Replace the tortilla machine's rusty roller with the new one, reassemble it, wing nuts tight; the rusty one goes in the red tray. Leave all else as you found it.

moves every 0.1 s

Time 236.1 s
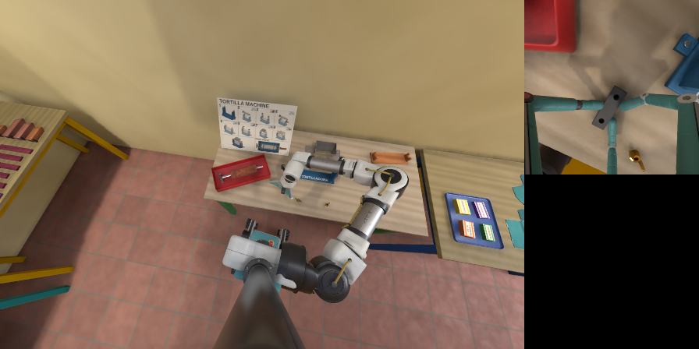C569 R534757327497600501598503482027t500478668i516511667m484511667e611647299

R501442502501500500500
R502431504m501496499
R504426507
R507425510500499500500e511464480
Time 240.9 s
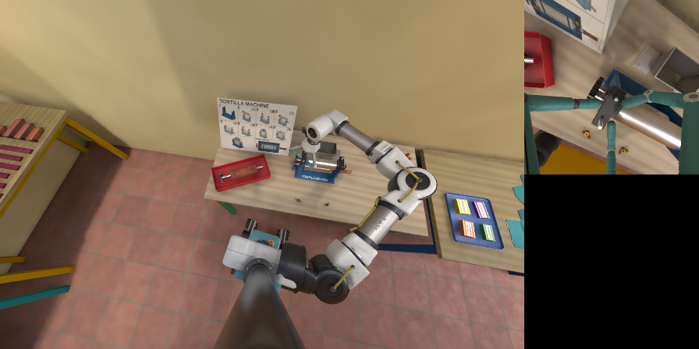C569 R558719359502600502599499484039t500474667i523513667m478513668e615631292

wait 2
R499494499
R500487500t500497500i503502500m497502500
R506474505t500492512i507504512m493505512
R514464511t500487526i512507526m488507526
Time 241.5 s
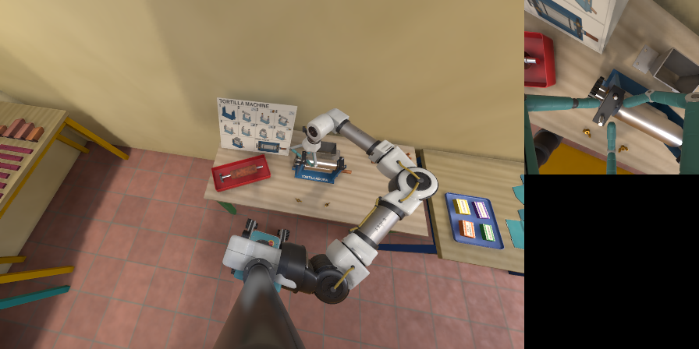C569 R559717359502600502599499484047t500470671i526515670m474515670e615630291

R528465522t500484529i514508529m486508529
R541473531499500501500t500486518i512507518m488507518
R551486539t500484507i513508507m487507507e498505504
R555496543t500484501i514508501m486508501e495508508
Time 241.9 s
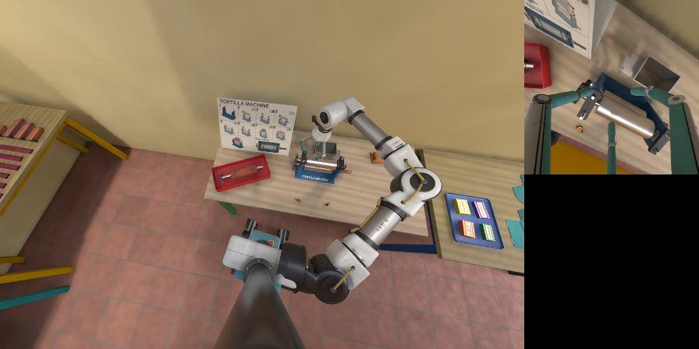C569 R570707368501600501599499484088t500449699i544525699m456525699e615628291

R556507543t500486500i513507500m487507500
R553515542
R549529538500501500500
R542540532t500499500
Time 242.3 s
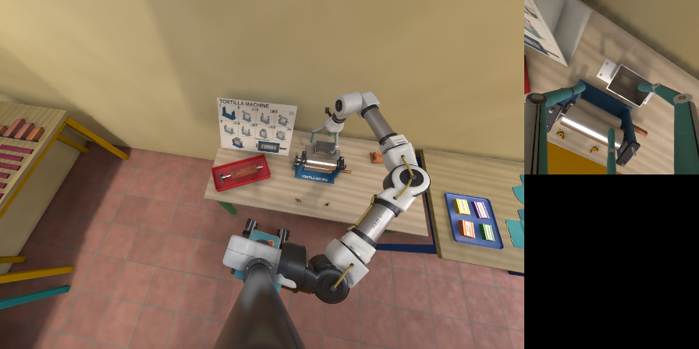C569 R587712382500600500599500484116t500435700i556532699m444532699e612634296

R530546522
R518546513
R508536506
R502525502
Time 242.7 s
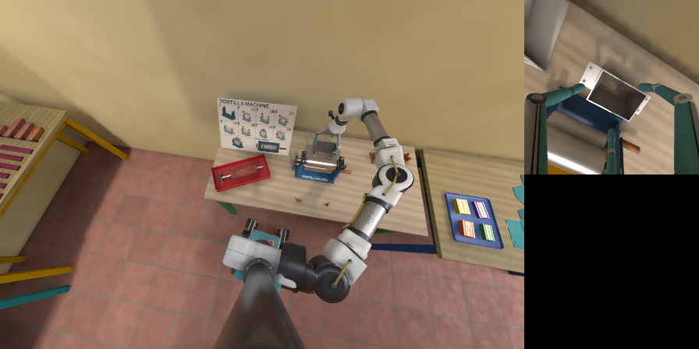C569 R595726387500600500599500483117t500435700i556532699m444532699e610643299

R500515500
R499508499
R499504499
hold
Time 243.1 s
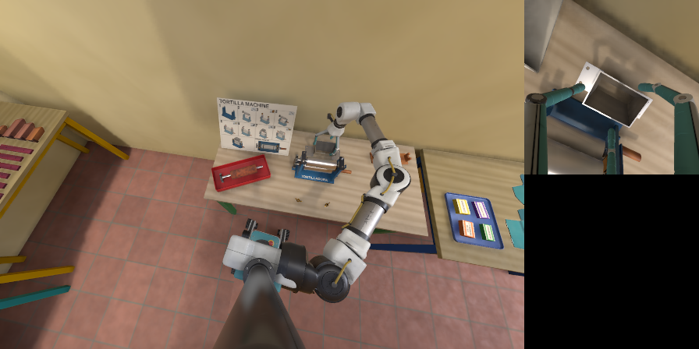C569 R596731388500600500599500483117t500435700i556532699m444532699e610645300

hold
hold
R499503499
R499508499
R499515499
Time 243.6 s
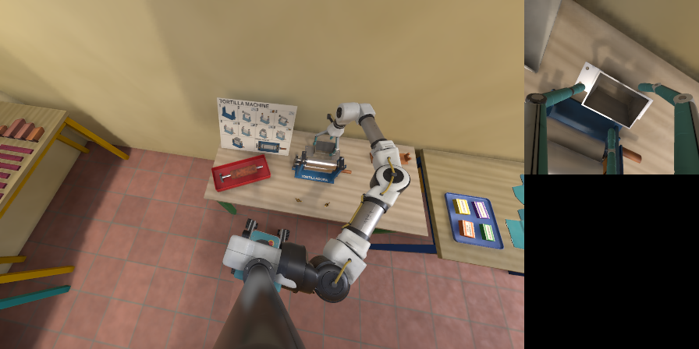C569 R596732388500600500599500483117t500435700i556532699m444532699e610645300

R499518500
R499517500
R499515499
hold
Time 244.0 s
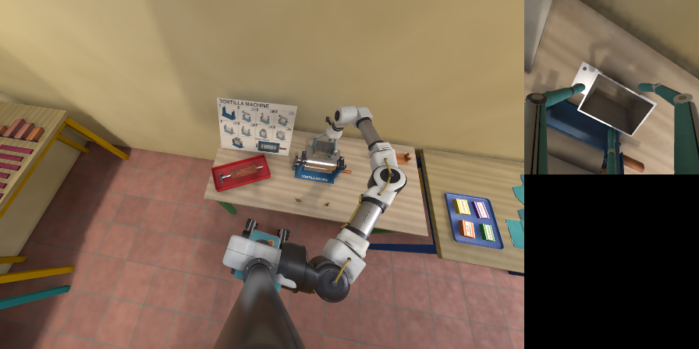C569 R596738388500600500599500483117t500435700i556532699m444532699e609649300

hold
hold
Rt500503500i497499500m503498500
R498499499t500505500i495497500m505497500
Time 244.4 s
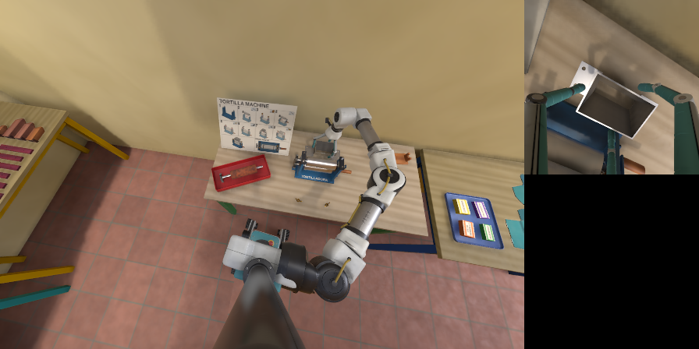C569 R596739388500600500599500483114t500437700i555532699m445531699e609649300

Rt500505500m505497500
Rt500505500i495497500m505497500
Rt500505500i495497500m505497500
Rt500505500i495497500m505498500
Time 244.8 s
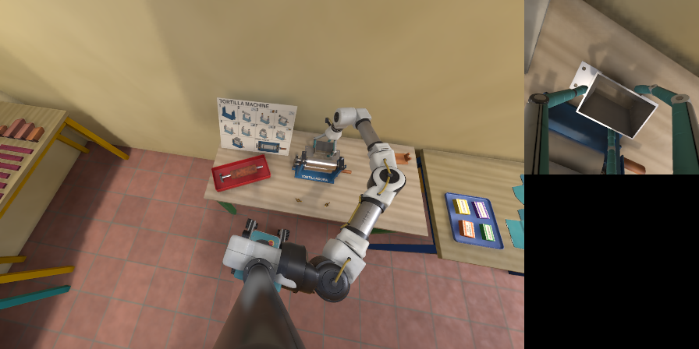C569 R596739388500600500599500483099t500443700i549528699m451528699e609649300

Rt500505500i495497500m505498500
Rt500499500i495498500m505497500
Rt500498500i495498500m505497500
Ri495498500m500500501
Rt500506500i495497500m505497500
